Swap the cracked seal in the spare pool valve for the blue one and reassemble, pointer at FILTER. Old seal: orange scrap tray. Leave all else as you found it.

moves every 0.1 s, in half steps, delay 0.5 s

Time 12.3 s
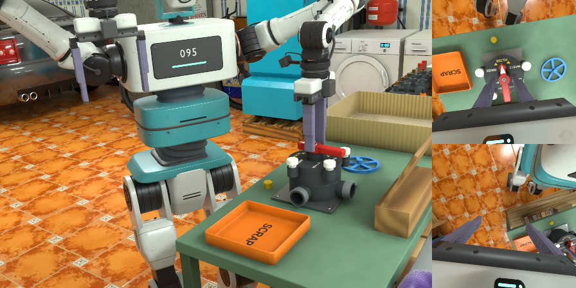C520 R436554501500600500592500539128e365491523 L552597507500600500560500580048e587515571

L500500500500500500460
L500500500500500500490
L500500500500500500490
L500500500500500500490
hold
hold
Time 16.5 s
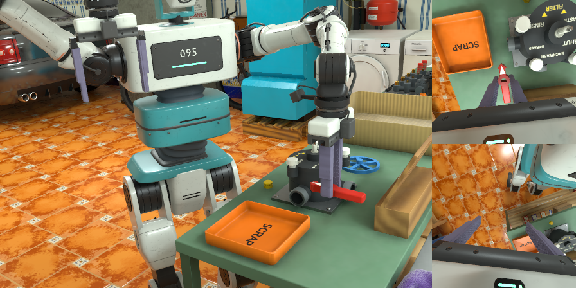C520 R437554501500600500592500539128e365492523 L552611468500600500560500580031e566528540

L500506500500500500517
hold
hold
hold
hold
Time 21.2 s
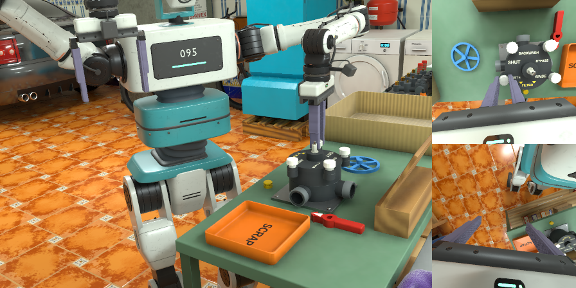C520 R436554501500600500592500539128e365491523 L557603525500600500457500410025e597531588

L498500500500390500500
L499500498500390500500
L499500498500392500500e498490500
L499500498500392500500
L499500498500390500500
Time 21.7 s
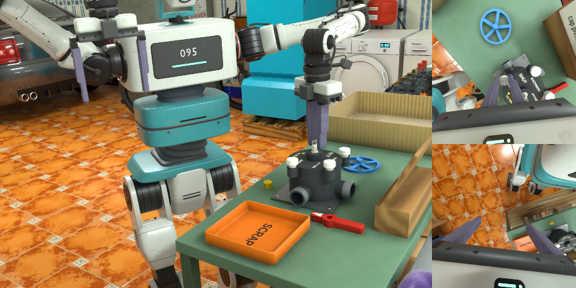C520 R437554501500600500592500539128e365491523 L557603525500600500565500424025e597530588

L499500496500390500500
L499500496500392500500e500494500
L499500496498392500500
L501500496500392500500e498490500
L501500496500390500500
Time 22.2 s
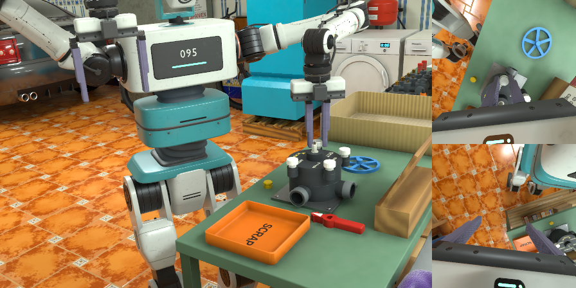C520 R437554501500600500592500539128e365492523 L557603525500600500600500507025e597528588

L501500496498390500500
L501500496500390500500e498488501
L501500496500390500500
L503500497500398500510
L503500497500438500500
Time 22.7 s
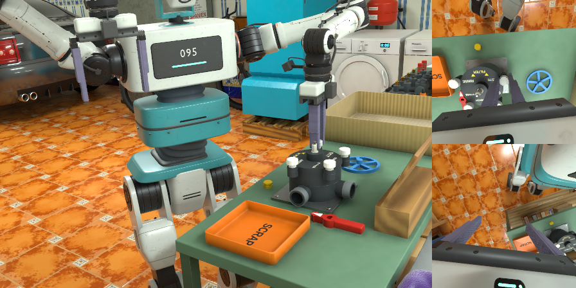C520 R436554501500600500592500539128e365491523 L557603525500600500534500594025e596526588

L503500497500478500500
L500500500
hold
hold
hold
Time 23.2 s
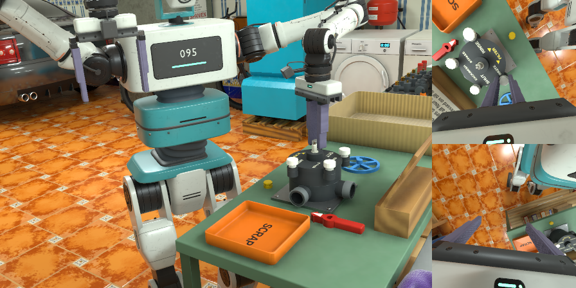C520 R436554501500600500592500539128e365491523 L557602524500600500448500586035e596525588

L500500500500546500500
L500500500500592500500e500504498
L502500500500606500500
L500500500498608500500
L500500500498608500500e500504500
L500500500500608498500
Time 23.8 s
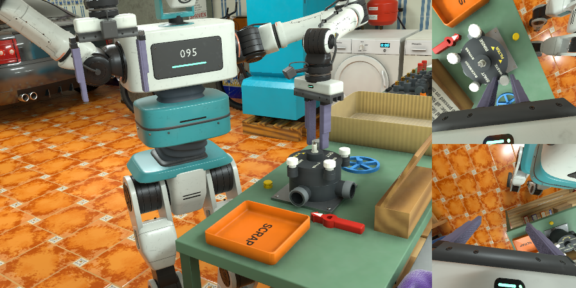C520 R437554501500600500592500539128e365491523 L557602524500600500451500587035e596525588

L500500500500608498500
L500500500500606500500e500502500
L500500500500606500500
L500500500500608500500
L500500500500608500500
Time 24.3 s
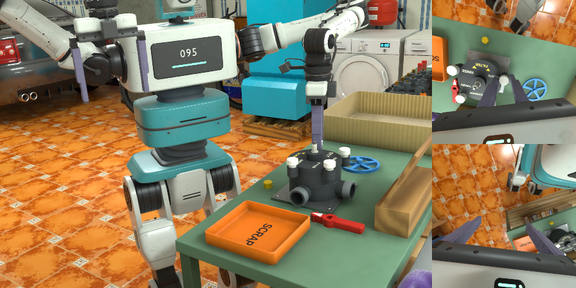C520 R437554501500600500592500539128e365491523 L557602524500600500548500587035e597527588

L500500500500606500500e500504498
L500500500500606498500
L500500500500608498500
L500502500500608500500e500502500
L500500500500608500500
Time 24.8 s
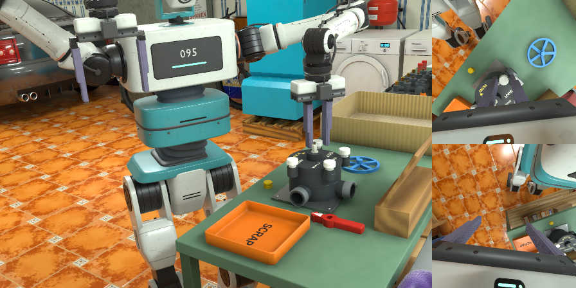C520 R436554501500600500592500539128e365492523 L557602524500600500600500503035e597529588

L500500500500608500500
L500500500500606500500
L500500500500606500500e500500500
L500500500500608500500
L498500500498608500500
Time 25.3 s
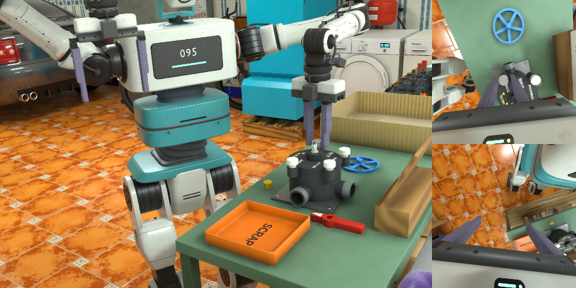C520 R436554501500600500592500539128e365491523 L557603524500600500563500422035e597530588

L500500500498606500500
L500500500500606500500e500500500
L500500500500608500500
L500500500500608500500
L500500502500600500465
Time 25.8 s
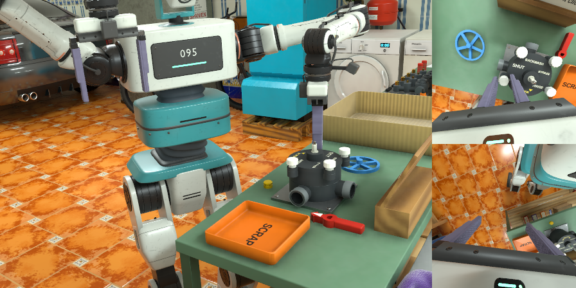C520 R436554501500600500592500539128e365491523 L557602524500600500466500406035e597531588

L500500500500564500500e500500500
L500500500500526500500
L500500500500504500500
L500500500500488500500
L500500500500450500500
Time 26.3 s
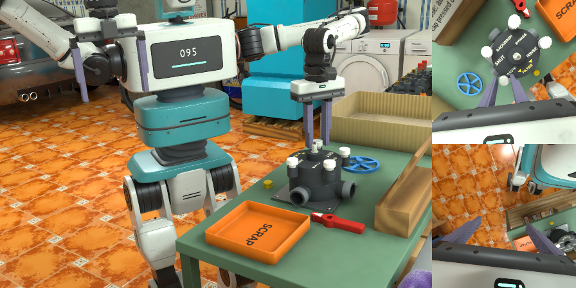C520 R436554501500600500592500539128e365491523 L557602524500600500402500481035e598533588

L500500500500412500500e498494500
L500500500500396500500
L500500500500394500500
L500500500500394500500e498490500
L500500500500392500500
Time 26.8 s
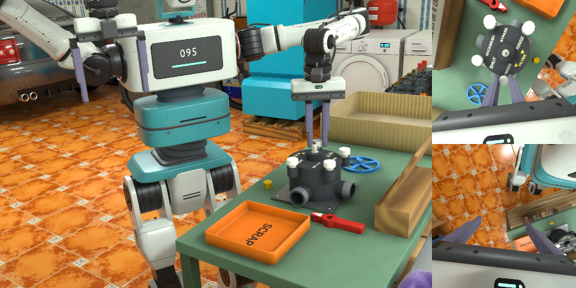C520 R437554501500600500592500539128e365491523 L557602524500600500400500502025e598533588

L500500500500392500500
L498500500500394500500
L498500500500394500500e499494498
L499500498500394500500
L499500498500394500500
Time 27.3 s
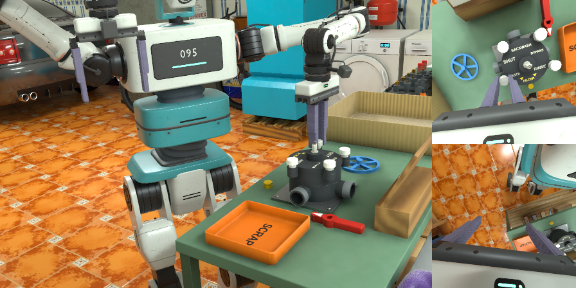C520 R437554501500600500592500539128e365492523 L557602525500600500444500417025e597531588

L499500498500392500500e500490502
L499500498500392500500
L499500498500394500500
L499500498500394500500
L500500498500392500500e500492502
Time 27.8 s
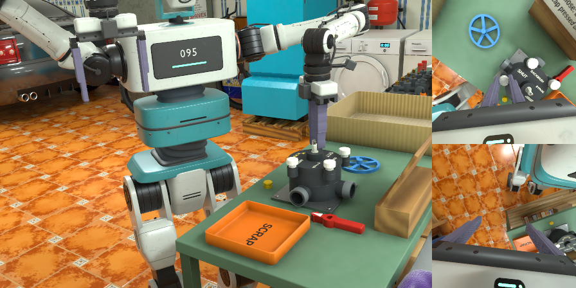C520 R437554501500600500592500539128e365491523 L557602525500600500541500409025e597530588

L500498498500392500500
L500498498500394500500
L500498498500394500500e498492500
L500496498500392500500
L500496498500392500500
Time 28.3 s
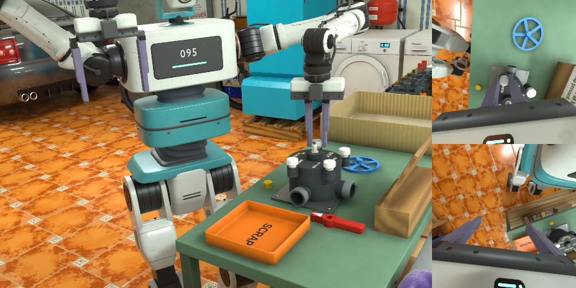C520 R437554501500600500592500539128e365492523 L557602525500600500597500478025e597529588

L500494498500394500500e496488499
L500494498500394500500
L500494498500392500500
L500492498500392500500e497490497
L500492498500400500500e495484497
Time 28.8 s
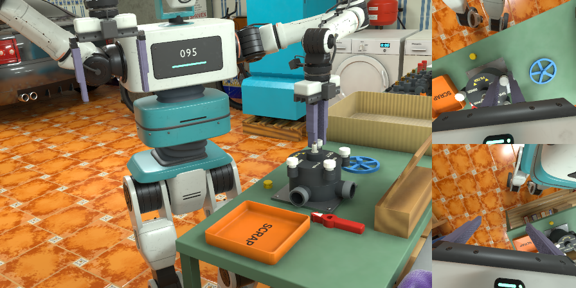C520 R436554501500600500592500539128e365491523 L557602525499600500562500579025e597527588

L502492499500438500500
hold
hold
hold
L500494498502496500510
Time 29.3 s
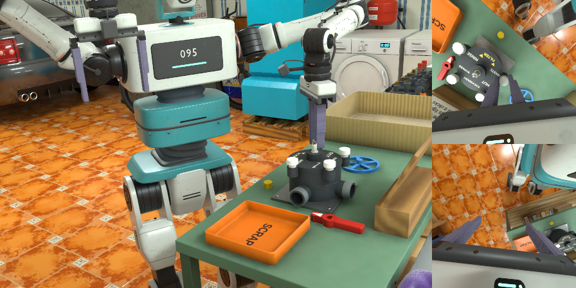C520 R437554501500600500592500539128e365491523 L557602525500600500465500594025e596525588

L500494498502494500500
L500494498500500500500
L500494498500514500500
L501500502502550500500
L501502502502588500500
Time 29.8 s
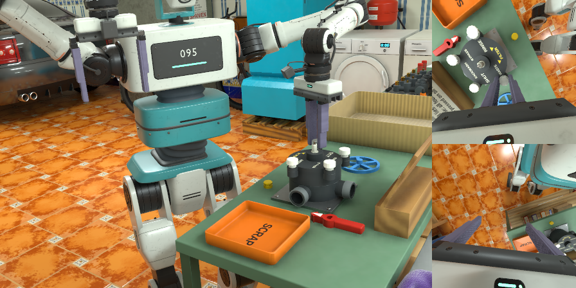C520 R437554501500600500592500539128e365491523 L557602525500600499449500586025e596524588

L500502502500604500500e502508500
L500502502500606500500
L500500500500608500500
L500500500500608500500e500500500
L500500500500606500500
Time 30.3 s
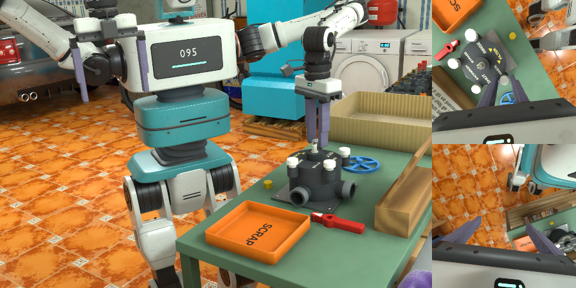C520 R436554501500600500592500539128e365491523 L557601524500600500471500596035e596525588

L500500500500606498500
L500502500500606498500
L500502500500608500500e502506500
L500500500500608500500
L500500500500606500500
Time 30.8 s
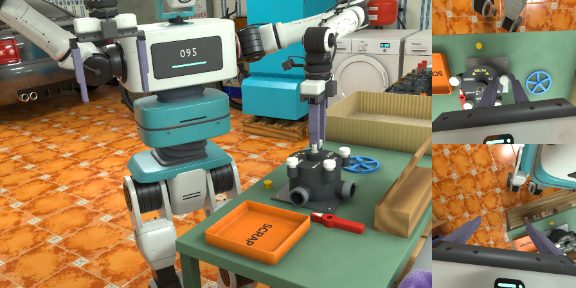C520 R437554501500600500592500539128e365491523 L557602524499600500567500574035e597527588

L500500500500606500500e500502500
L500500500500606500500
L500500500500606500500
L500502500500608500500e502506500
L500502500500608500500
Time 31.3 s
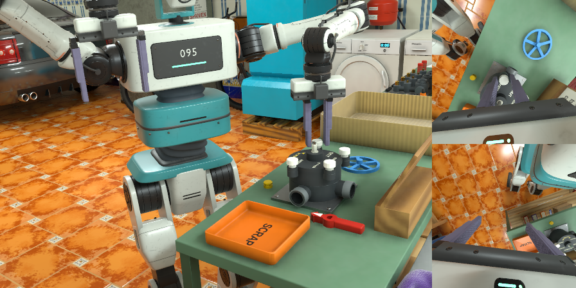C520 R437554501500600500592500539128e365491523 L557602524500600500598500481035e597529588

L500500500498606500500
L500500500498606500500e500500502
L500500500500606500500
L500500500500606500500
L500500500500608500500
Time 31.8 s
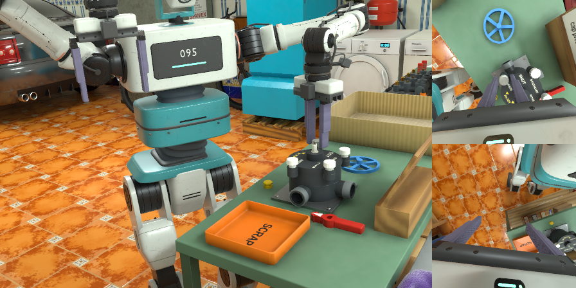C520 R437554501500600500592500539128e365491523 L557602524500600500535500406035e597530588

L500502500500608500500e500504498
L500500500500606500500
L500500500500606500500
L500502500500600500465e500500500
L500500500498564500500
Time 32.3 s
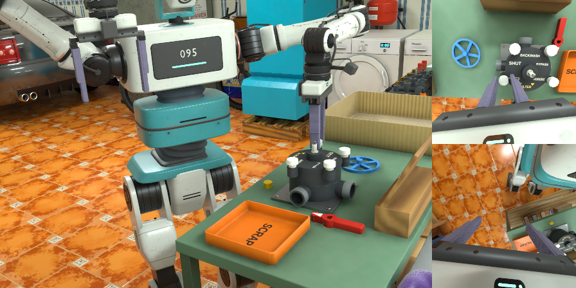C520 R436554501500600500592500539128e365492523 L557602524500600500447500415035e597532588

L500498500498526500500
L500500500500504500500
L500500500502488500500
L500500500500450500500
L500500500500412500500
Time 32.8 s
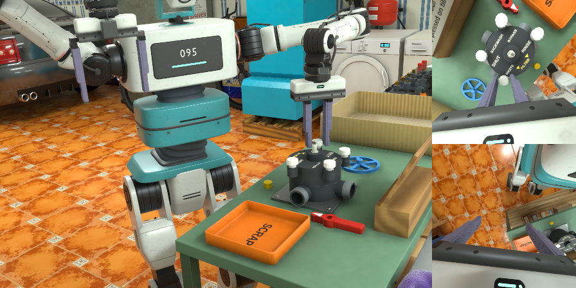C520 R437554501500600500592500539128e365491523 L557602524500600500400500505035e598532588

L500500500500396500500e499496498
L500500500500394500500
L500500500500394502500e498490501
L500502500500392502500
L498500500500392502500
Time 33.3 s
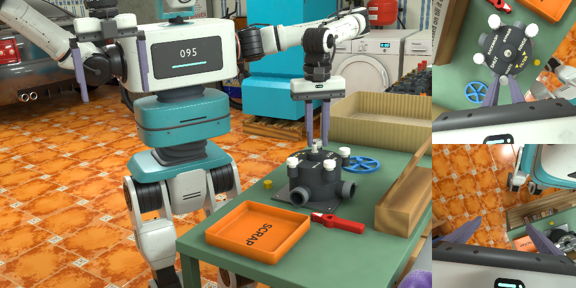C520 R437554501500600500592500539128e365491523 L557602524500600500401500485025e598533588

L498500500500394502500
L498500500500394502500e498494500
L498500500500392502500
L499500498500392502500
L499500498500394502500e500494502
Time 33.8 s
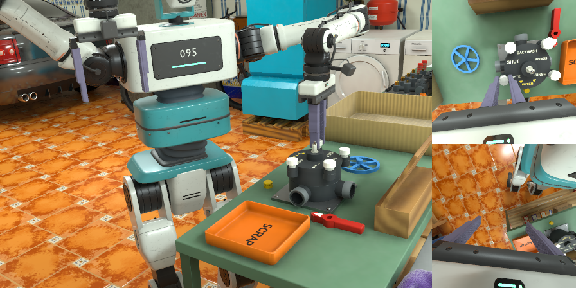C520 R436554501500600500592500539128e365492523 L557602525500600500462500408025e597531588

L499500498498394500500
L499500498498394500500
L499500498498392500500e500494502
L499500498500392500500
L501500496500394500500
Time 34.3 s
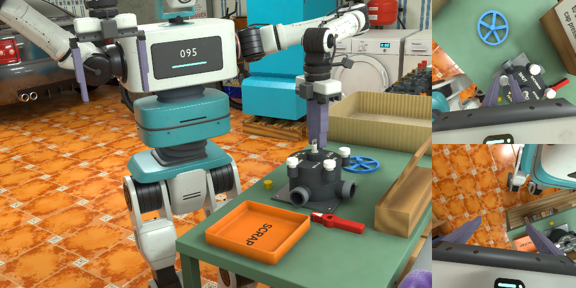C520 R437554501500600500592500539128e365491523 L557602525500600500551500414025e597530588

L501500496498394500500e498490501
L501498496498392500500
L501498496500392500500
L501496496498394500500
L500496498498394500500e498490501
